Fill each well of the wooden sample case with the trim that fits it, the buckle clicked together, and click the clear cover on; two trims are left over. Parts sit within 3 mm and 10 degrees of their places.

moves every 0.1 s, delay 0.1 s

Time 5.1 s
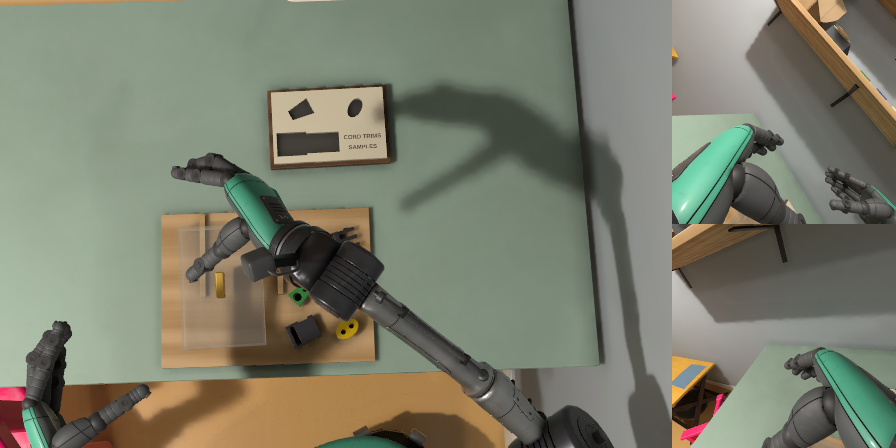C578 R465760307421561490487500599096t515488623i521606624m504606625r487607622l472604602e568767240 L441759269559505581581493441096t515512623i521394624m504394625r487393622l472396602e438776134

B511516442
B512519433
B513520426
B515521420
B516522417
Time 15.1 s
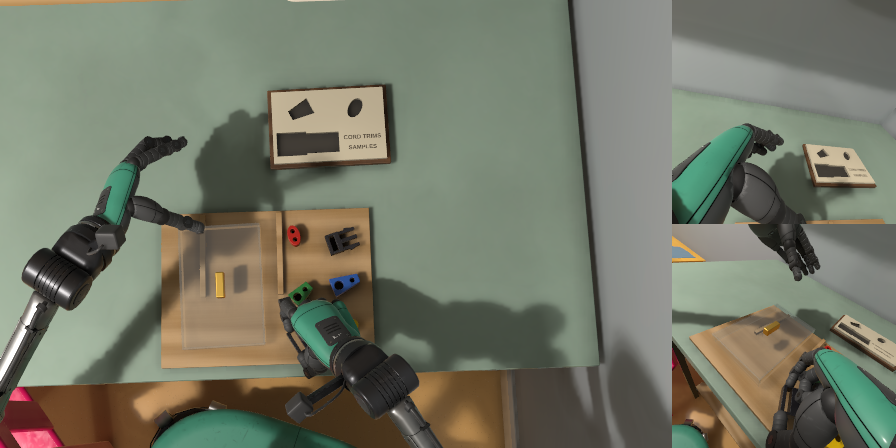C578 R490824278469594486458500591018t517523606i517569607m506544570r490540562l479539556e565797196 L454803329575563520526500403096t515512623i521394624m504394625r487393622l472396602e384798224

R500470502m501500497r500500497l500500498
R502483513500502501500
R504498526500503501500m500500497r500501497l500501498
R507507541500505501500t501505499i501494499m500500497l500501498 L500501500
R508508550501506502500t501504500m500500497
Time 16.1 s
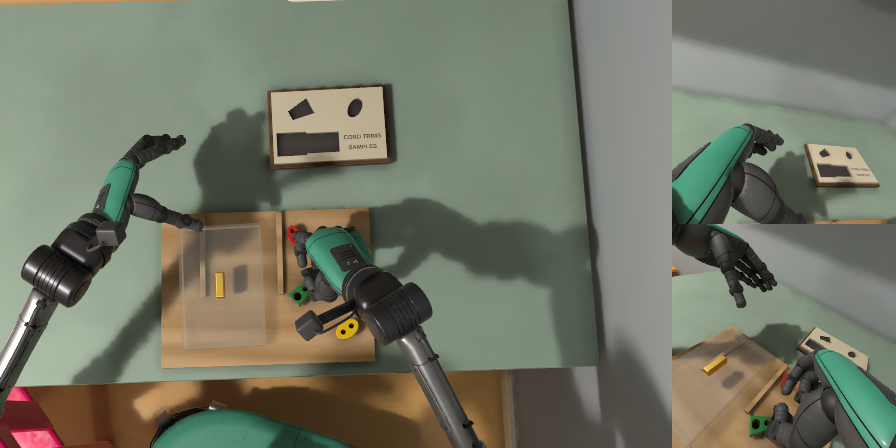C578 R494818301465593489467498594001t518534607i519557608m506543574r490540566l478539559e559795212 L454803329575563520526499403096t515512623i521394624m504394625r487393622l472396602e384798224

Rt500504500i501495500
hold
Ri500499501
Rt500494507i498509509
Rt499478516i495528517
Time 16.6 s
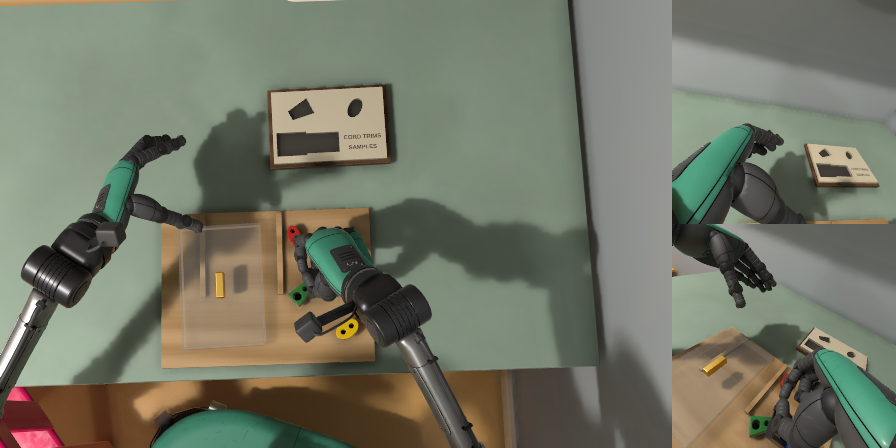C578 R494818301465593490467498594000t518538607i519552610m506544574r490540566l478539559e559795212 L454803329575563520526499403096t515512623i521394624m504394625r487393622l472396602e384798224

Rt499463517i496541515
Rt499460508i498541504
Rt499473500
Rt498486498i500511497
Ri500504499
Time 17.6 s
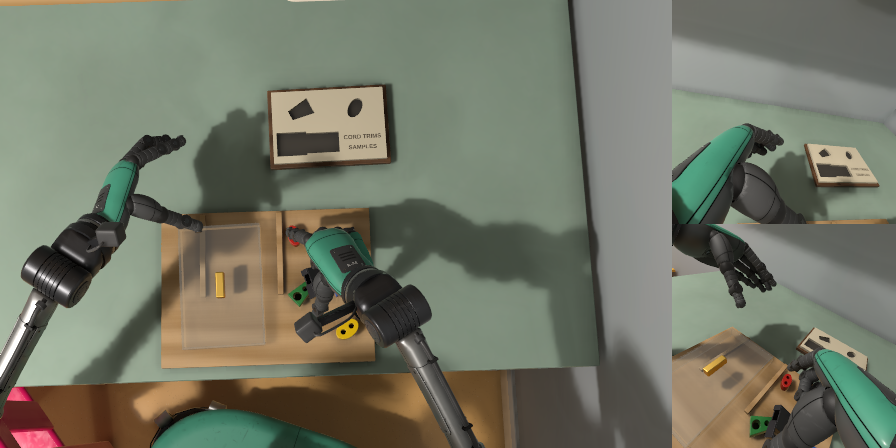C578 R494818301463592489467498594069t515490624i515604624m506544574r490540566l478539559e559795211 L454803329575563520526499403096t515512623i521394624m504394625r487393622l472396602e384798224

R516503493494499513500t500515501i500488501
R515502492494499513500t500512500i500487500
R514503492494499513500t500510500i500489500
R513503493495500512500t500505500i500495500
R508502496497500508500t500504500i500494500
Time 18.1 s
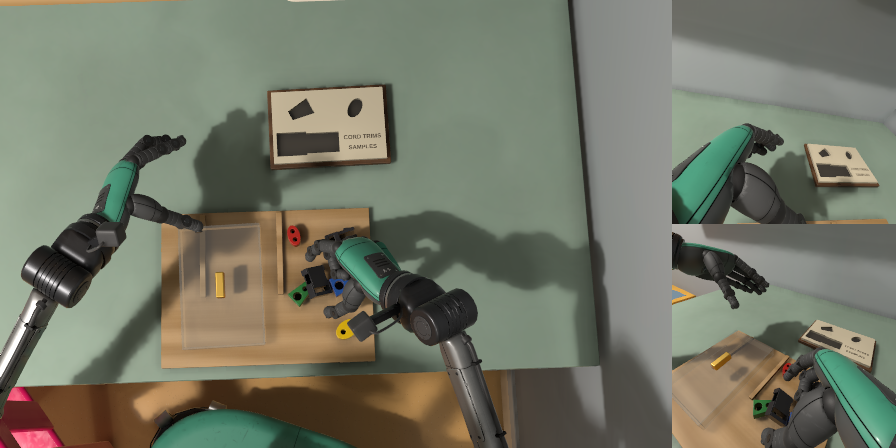C578 R501819297444581480466500594040t515510625i515586625m506544574r490540566l478539559e562796205 L454803329575563520526499403096t515512623i521394624m504394625r487393622l472396602e384798224

Ri500497500r500500499
Rt500508499i500492500m500500498r500500498l500500498
R500500500t500499500i500499500m501500500r499500500l501500500
Rt500504500i500494500m500500499r500500499
Rt500497500i500502500m500500501r500500501l500500501
hold
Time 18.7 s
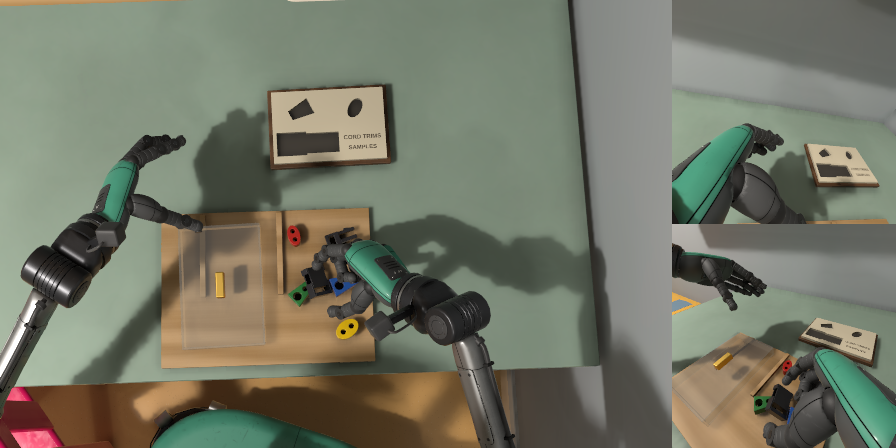C578 R501819297442579479466500594032t515514624i515579625m506544573r490540565l479539559e562796205 L454803329575563520526499403096t515512623i521394624m504394625r487393622l472396602e384798224

hold
R495508505
R491516509
R491520508
R496518504
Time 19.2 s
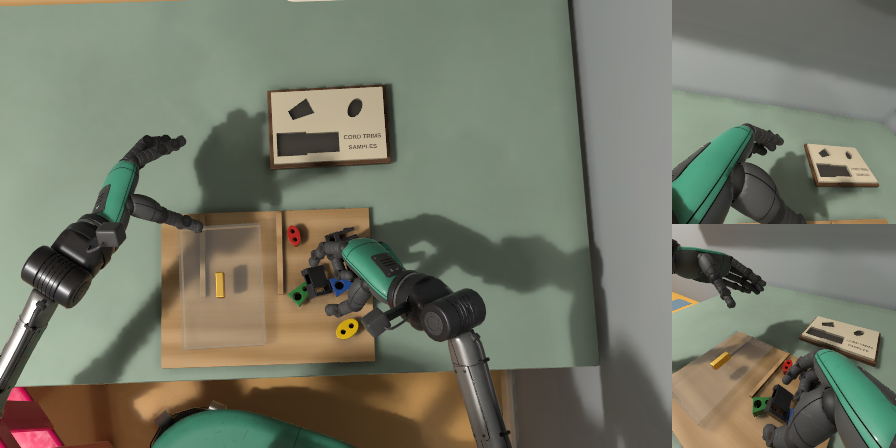C578 R499823299442579479466500594036t515512624i515582625m506544574r490540566l478539559e560797207 L454803329575563520526499403096t515512623i521394624m504394625r487393622l472396602e384798224

R499512501500500500500
hold
hold
hold
Rt500506500i500495500
hold
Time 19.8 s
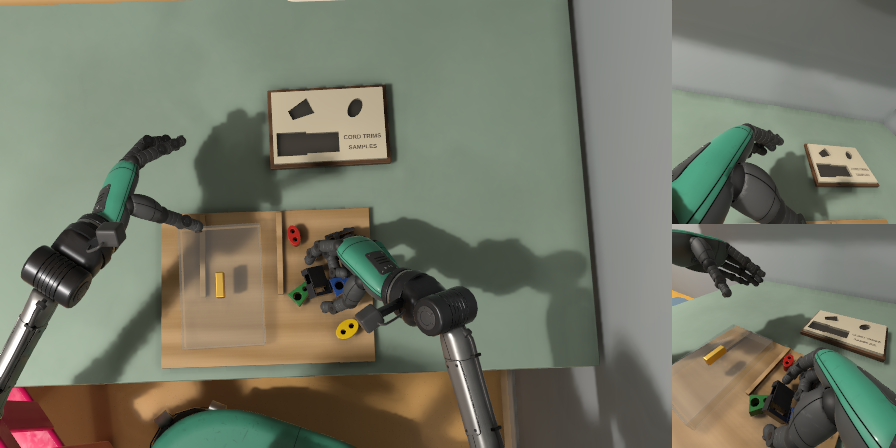C578 R499827299442579479466500594035t515512624i515581625m506544574r490540566l478539559e559797207 L454803329575563520526499403096t515512623i521394624m504394625r487393622l472396602e384798224

Ri500495500
Rt500504500i500495500
Rt500503500i500495500
Rt500503500i500495500
Rt500504500i500495500
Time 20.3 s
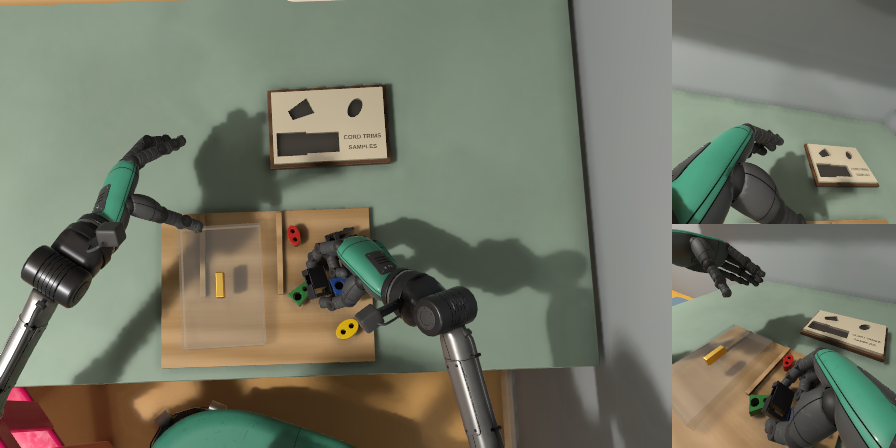C578 R499827299442579479466500594024t515519624i515573626m506544574r490540566l478539559e559797207 L454803329575563520526499403096t515512623i521394624m504394625r487393622l472396602e384798224

Rt500502500i500497500
Rt500507499i501492499m500500498r500500498l501500499
Rt501512498i502487497m500500497r500500497l501500497
Rt501514497i502486496m500500497r500500497
Rt501516497i501485497m500500497r500500497l501500497
Rm500500497r500500497
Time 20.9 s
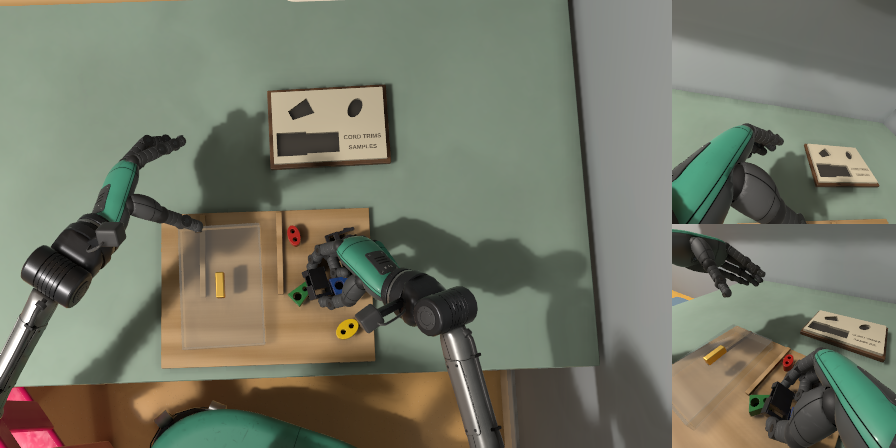C578 R499827299442579479466500594021t515521624i516570625m506544571r490540563l479539557e559797207 L454803329575563520526499403096t515512623i521394624m504394625r487393622l472396602e384798224

Ri501486497m500500497r500500497l500500498
Rm500500497r500500497l500500498
hold
R500498500m500500497r500501497l500501498
R500495500
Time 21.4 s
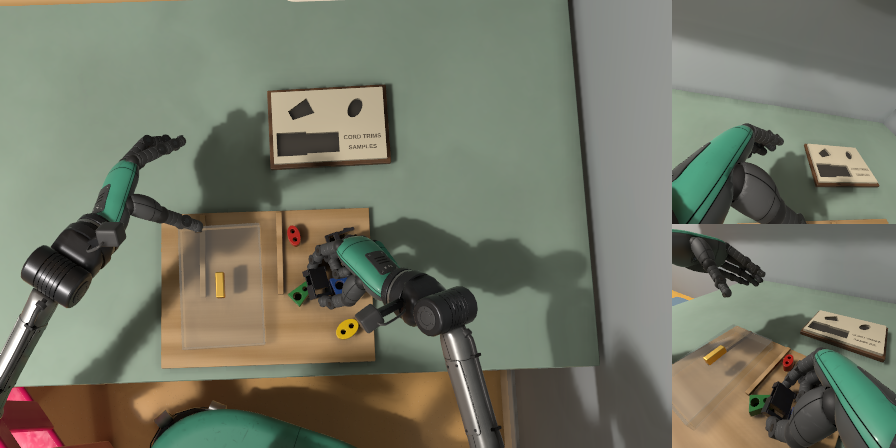C578 R499827299442579479466500594021t515521624i515570625m506544567r491540559l479539554e559797207 L454803329575563520526499403096t515512623i521394624m504394625r487393622l472396602e384798224

R499490499m500500497l500501498
R499487499m500501498r499501499l500501499
R499488496502503498500
R498492492505509494500
R497497487506514490500r500501499l500501499
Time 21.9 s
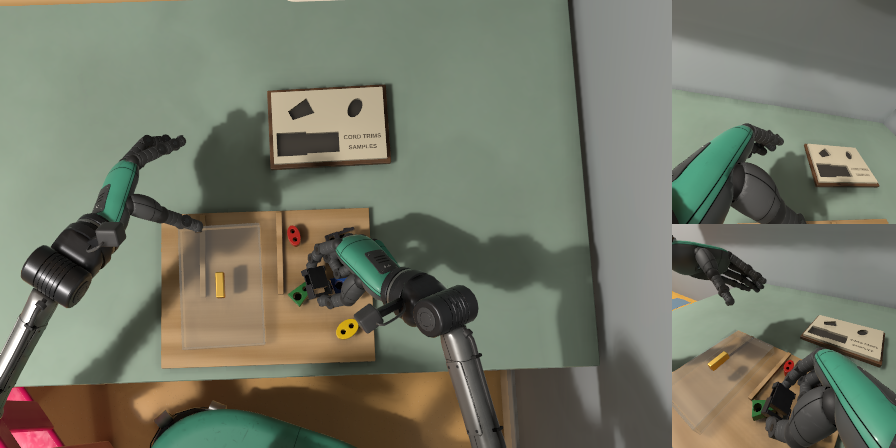C578 R498822299443580482468499595022t515521624i515570625m506545563r490542557l478541552e560797204 L454803329575563520526499403096t515512623i521394624m504394625r487393622l472396602e384798224

R497498486507515488500
R496498486506515488500
R496499487505516487500
R496501487503516487500
R496501488501516487500
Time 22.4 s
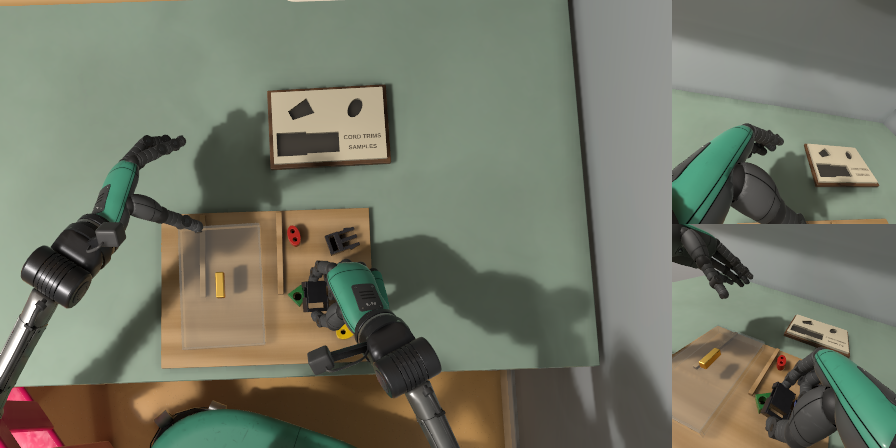C578 R497822293459591504494493600022t515521624i515570625m506545563r490542556l478542551e558801193 L454803329575563520526499403096t515512623i521394624m504394625r487393622l472396602e384798224

R496502488500515486500
R495502489498515486500
R495503489496515486500
R495503490495516487500
R495504490494516487500
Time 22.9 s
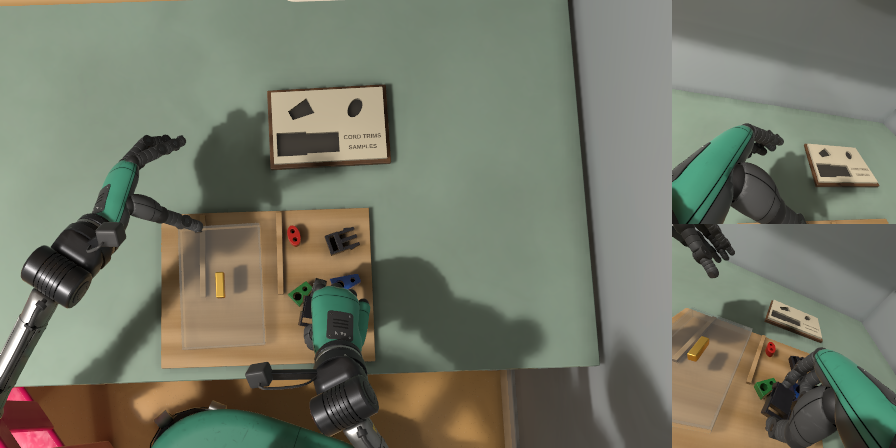C578 R496823287483598510519493598022t515521624i515570625m506545563r490542556l478542551e546805192 L454803329575563520526499403096t515512623i521394624m504394625r487393622l472396602e384798224

R495504490492516487500
R496504490491515488500
R496504490490515489500
R496503492491512492500
R497501496494507496500
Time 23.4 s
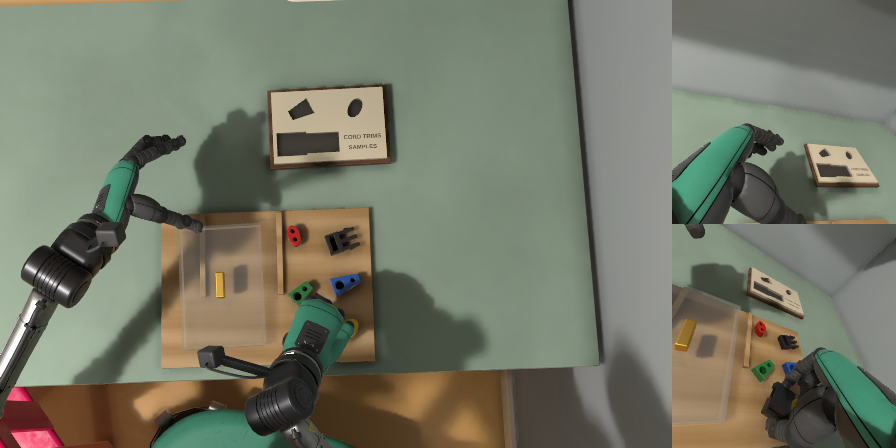C578 R495825282504600499544499590022t515521624i515570625m506545563r490542556l478542551e534807199 L454803329575563520526499403096t515512623i521394624m504394625r487393622l472396602e384798224

hold
hold
hold
R500505500
R500509500
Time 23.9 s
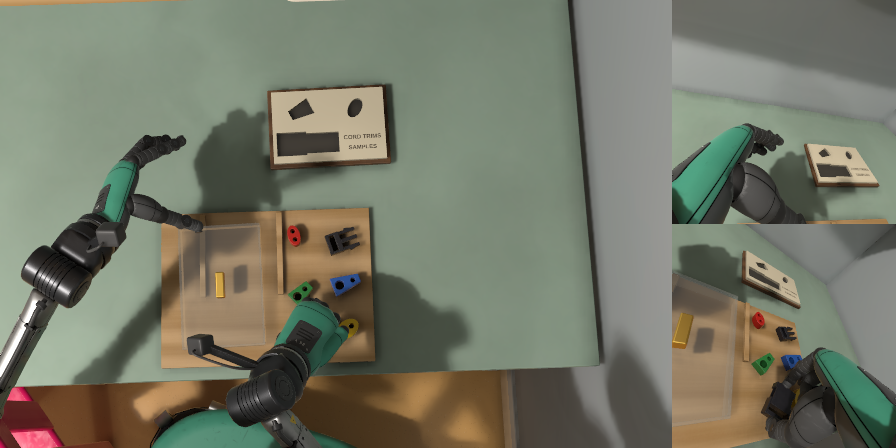C578 R495826281506600496547501588022t515521624i515570625m506545563r490542556l478542551e532807200 L454803329575563520526499403096t515512623i521394624m504394625r487393622l472396602e384798224

R500511500
R500508500
R500505500
hold
hold
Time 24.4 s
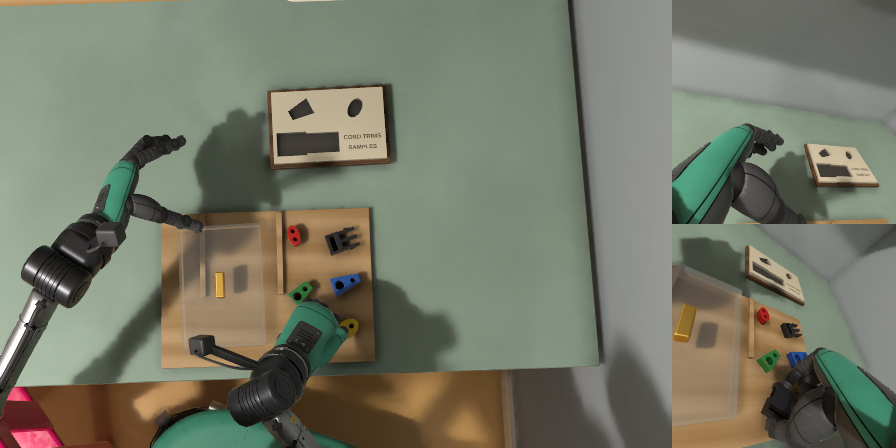C578 R495829281506600496547501588022t515521624i515570625m506545563r490542556l478542551e533807198 L454803329575563520526499403096t515512623i521394624m504394625r487393622l472396602e384798224

Rt500508499i501493499
Rt500499500i500499500
Ri500501500
Rt500499500i500502500
Rt500499500i500503500
Rt500498500i500504500
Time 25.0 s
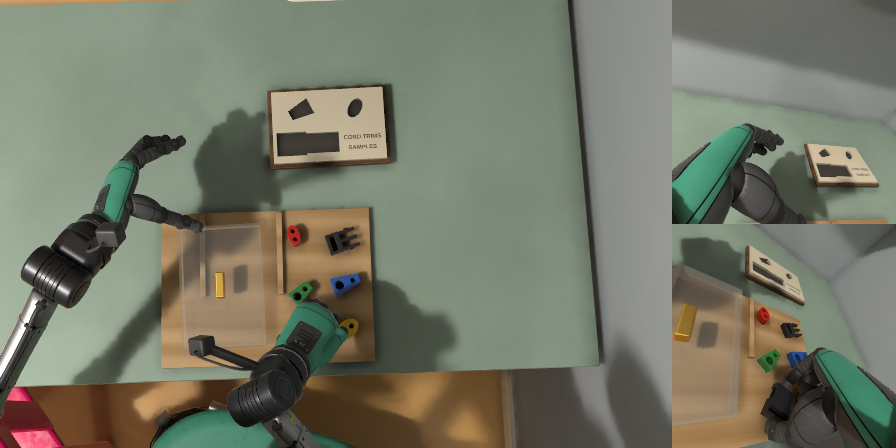C578 R495829281506600496547501588025t515517625i515571625m506545563r490542556l478542551e533807198 L454803329575563520526499403096t515512623i521394624m504394625r487393622l472396602e384798224

Rt500493499i500511500m500499504r500500503l500499503
Rt500494500i500513500m500498507r500499503
Rt500497500i500512500m500499507r500498507l501498506
Ri500508500m500500506r500500504l500499503
Rt500501500m500501504r500500504l500500503
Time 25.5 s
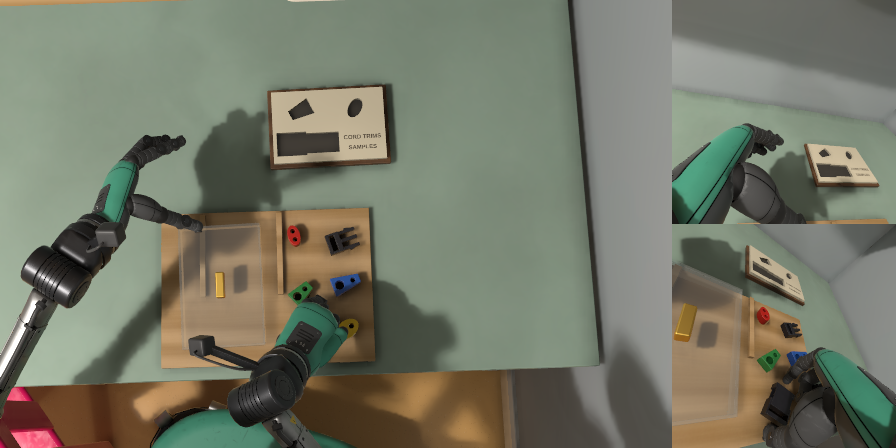C578 R495829281506600496547501588037t515512624i515584625m506543571r490541562l478540556e533807198 L454803329575563520526499403096t515512623i521394624m504394625r487393622l472396602e384798224

Ri501502500r500500502l500500502
R501495500m500500502r500500502
R501486500i500499500r500500502
R500474500i500497500l501500501
R499464501i499496500r500499501
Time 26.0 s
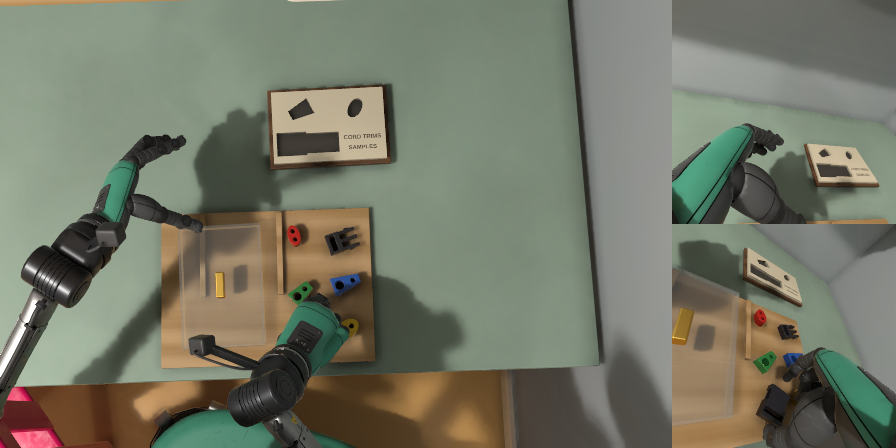C578 R495824281506600496547501588037t515512624i515584625m506543574r490541565l478540558e532807200 L454803329575563520526499403096t515512623i521394624m504394625r487393622l472396602e384798224

R499467500i500497500r500499501
R500481500i500498500l500499501
hold
hold
hold
Ri500501500
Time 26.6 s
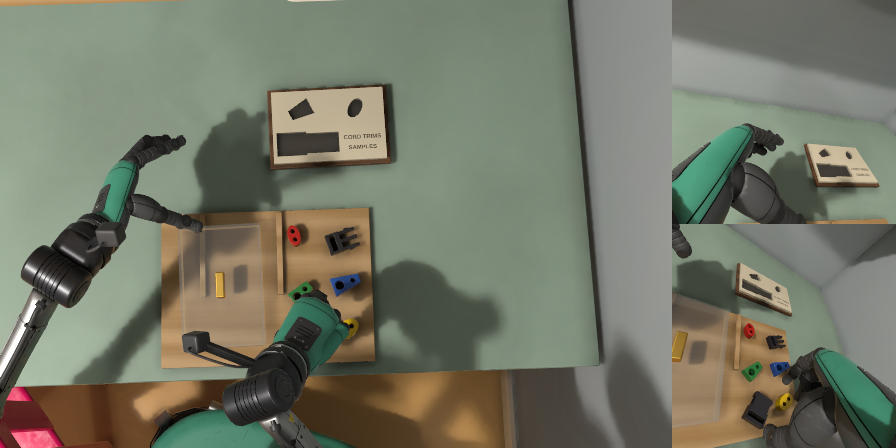C578 R495816281506600496547501588035t515512624i515581625m506543574r490540566l479539560e530806203 L454803329575563520526499403096t515512623i521394624m504394625r487393622l472396602e384798224

Rt500494501i500507501
Rt500486501i500516501
Rt500480499i500520499
Rt500482497i500516497
hold
hold
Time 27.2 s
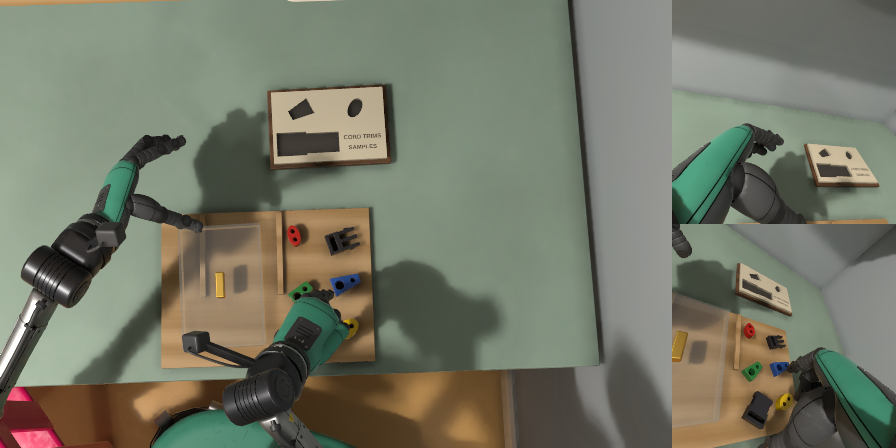C578 R495816281506600496547501588069t515490623i515603624m506543574r490540566l479539560e530806203 L454803329575563520526499403096t515512623i521394624m504394625r487393622l472396602e384798224

hold
hold
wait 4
R500501499502493501500t500504501i500499500
R501503498503485503500t500513502i500493501e521501489
R502504497503481504500t500516500i500489500
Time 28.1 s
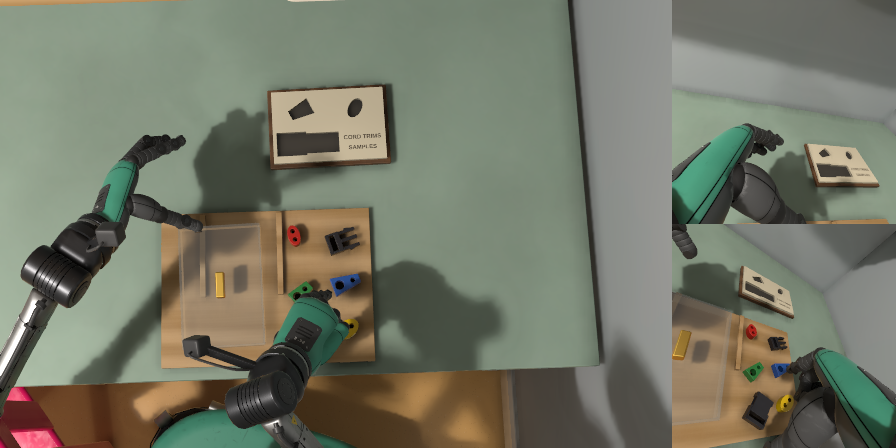C578 R495816281505600498539500592063t515493624i515598626m506543574r490540566l479539560e534806201 L454803329575563520526499403096t515512623i521394624m504394625r487393622l472396602e384798224

R502503497503481504500t500515494i500493499
R501503497503481505500t500512488i500496498
R500504497502481505500t501511485i500493490
R501504497502481505500t501505491i501488482
R501503497501481505500t501504495i501491486
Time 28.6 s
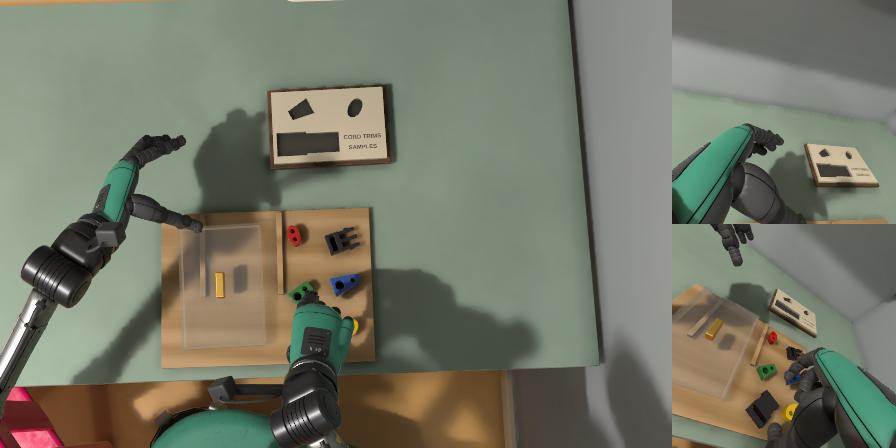C578 R495818280497600502506498600033t516514609i515581616m506543574r490540566l479539560e546805194 L454803329575563520526499403096t515512623i521394624m504394625r487393622l472396602e384798224

R502503497501481506500t500505497i500501503m500500499r500500499
R502504498500482506500t500501498i500502502m499500500r500501500
R501504498500482505500t499499501i500498497m500500499
R501503499499481505500t500502500i501492491m500500498r500500498l500500498
R501504499499481505500t500500499i500499495m501500500r500499500l501500500
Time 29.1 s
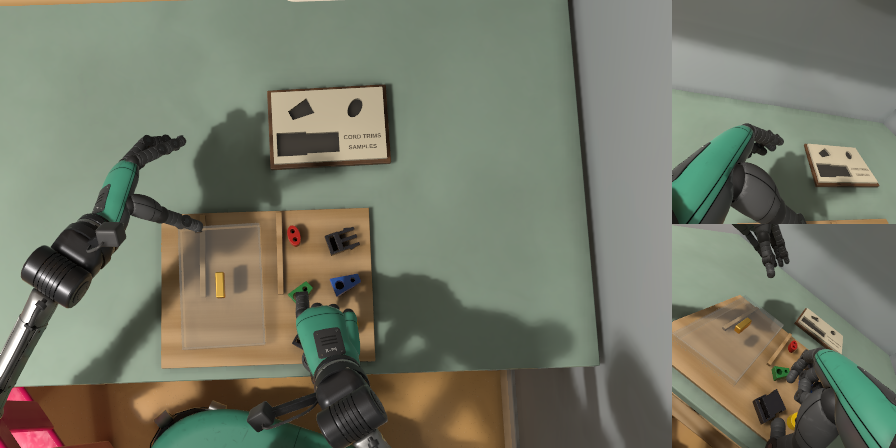C578 R495820279487599500474497596028t516516608i516576609m506543573r490541566l478539559e556802191 L454803329575563520526499403096t515512623i521394624m504394625r487393622l472396602e384798224

R501504498498481506500t500501499i499501501m500500501
R501503498498482505500t500499499i500502500r500500501l500500501
R501503499497482505500t500499500
R501504499497481504500
R501504499496481504500
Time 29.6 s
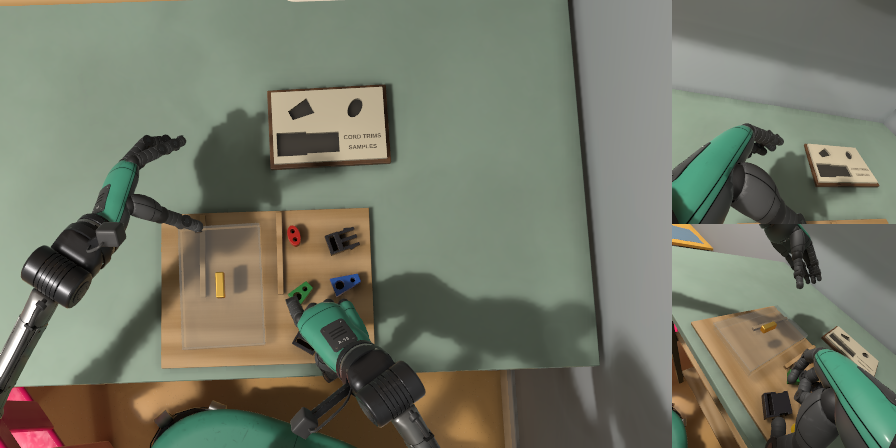C578 R496822277481598490444497583029t516517607i516577607m506543574r490540566l478539560e563798194 L454803329575563520526499403096t515512623i521394624m504394625r487393622l472396602e384798224

R501504499496481504500
R500504499496482504500
R500504499496482503500
R500503499495481503500
R500503499495481502500
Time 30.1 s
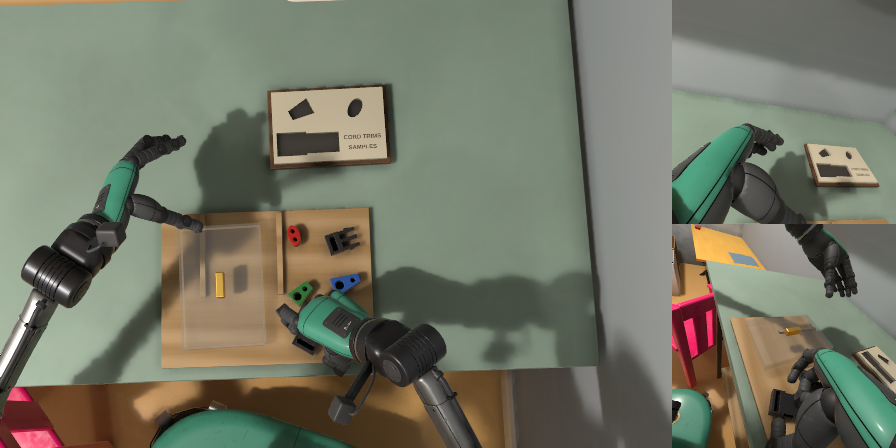C578 R496824276481596479423499564029t516516607i516577607m506543574r490540566l478539560e565796200 L454803329575563520526499403096t515512623i521394624m504394625r487393622l472396602e384798224

R499503499495483502500
R500502499497489501500
hold
R500500499
hold
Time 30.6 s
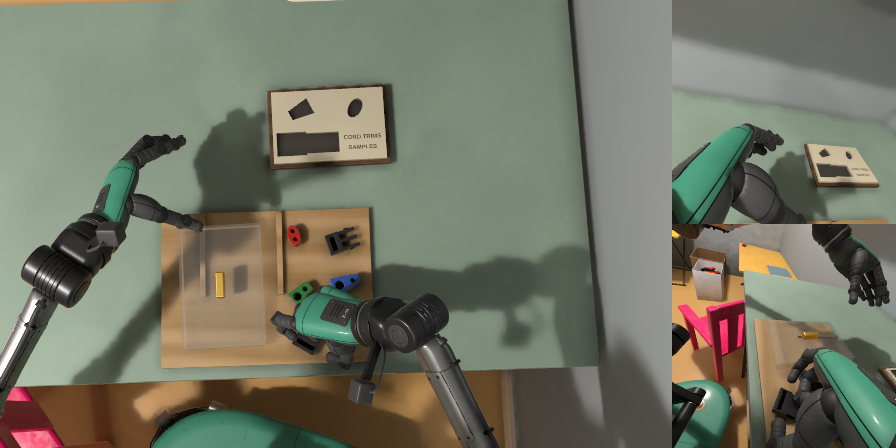C578 R496825276484594470412500547029t516516607i516577607m506543574r490540566l478539560e563794208 L454803329575563520526499403096t515512623i521394624m504394625r487393622l472396602e384798224

hold
R497508503
R494515505
R495518504
R498515501
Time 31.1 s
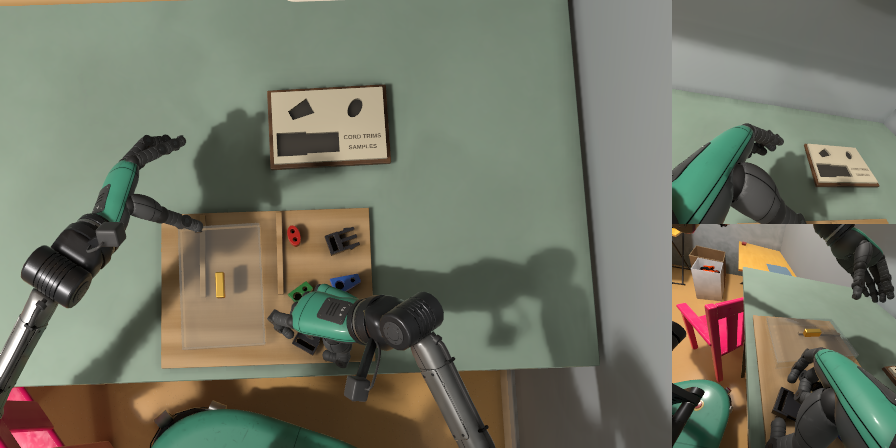C578 R494830277484594470412500547029t516516607i516577607m506543574r490540566l478539560e561795208 L454803329575563520526499403096t515512623i521394624m504394625r487393622l472396602e384798224

R500509500
hold
R500500500
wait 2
Rt501505499i501495500
hold
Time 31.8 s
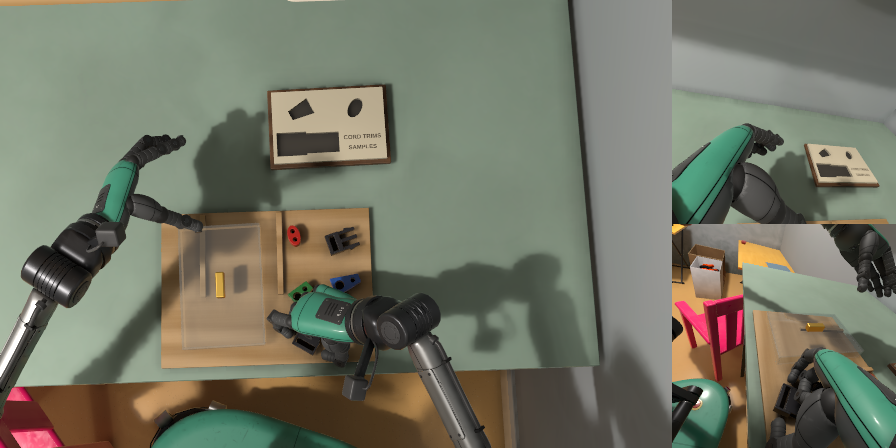C578 R494832277484594470412500547027t516517607i516576607m506543574r490540566l478539560e561796208 L454803329575563520526499403096t515512623i521394624m504394625r487393622l472396602e384798224

Ri500495500
Rt500503500i500495500
Ri500495500
Ri500495500
Rt501503500i500500501
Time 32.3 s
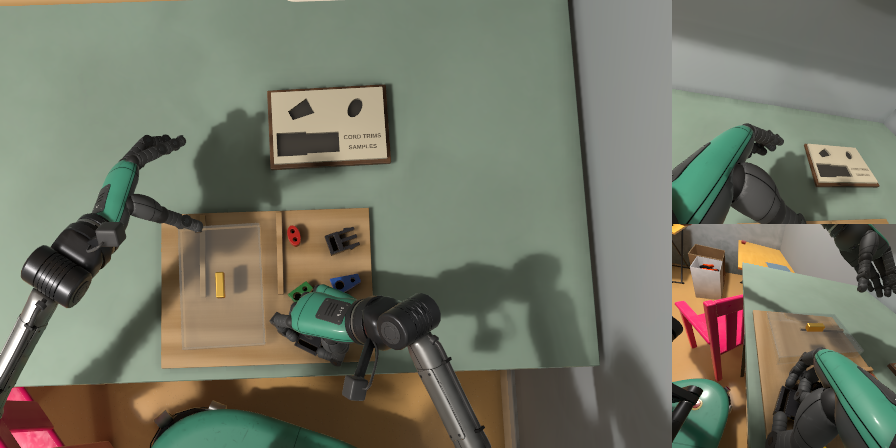C578 R494832277484594470412500547018t517522606i517568608m506543574r490540566l478539560e561796208 L454803329575563520526499403096t515512623i521394624m504394625r487393622l472396602e384798224

Rt500501500i500498499
Rt500504499i501496498m500500497r500500498l501501498
Rt500506498i501493497r500500497
Rm500500497r500500497l501500497
Rt500507498i501492497m500500497r500500497l500500498
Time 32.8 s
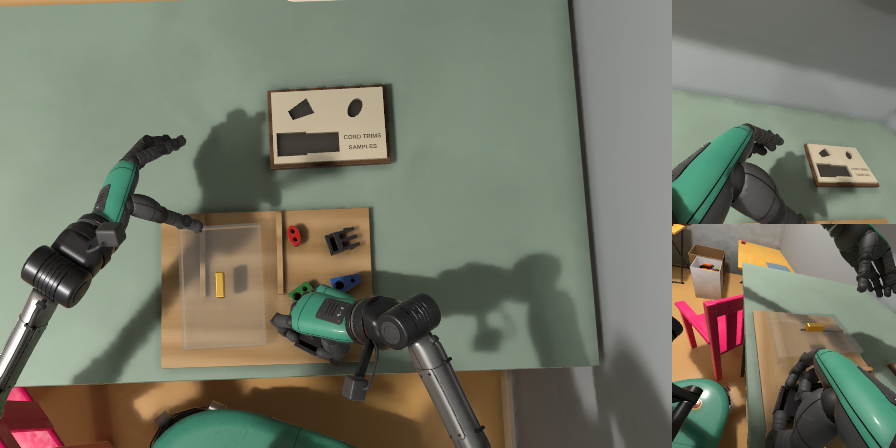C578 R494832277484594470412500547017t517524606i517568608m506544571r490540563l479540557e561796208 L454803329575563520526499403096t515512623i521394624m504394625r487393622l472396602e384798224

Rm500500497r500500497l500500498
Rm500500497r500500497l500500498
Rm500500497r500500497l501501498
hold
R500494500m500500497r500501497l500501498
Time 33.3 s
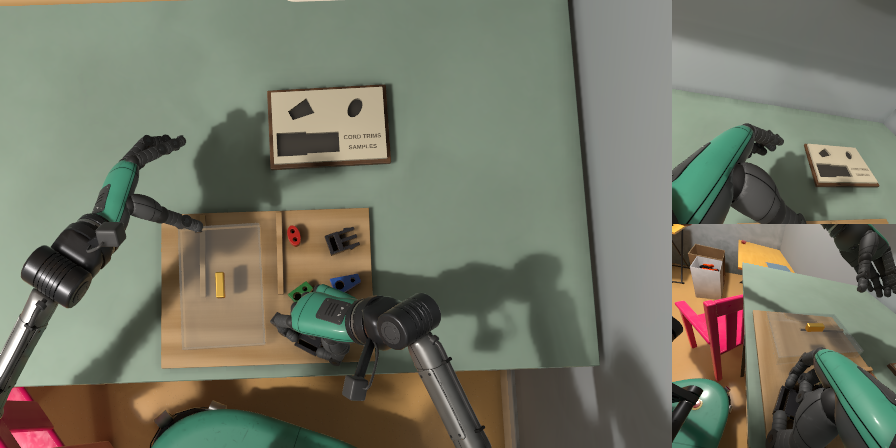C578 R494832277484594470412500547017t517524607i517568608m506544566r491540559l479540554e561796208 L454803329575563520526499403096t515512623i521394624m504394625r487393622l472396602e384798224

R500484500
R500473500
R500467500m500501498r499501499l500501498
R500465500
R500467500
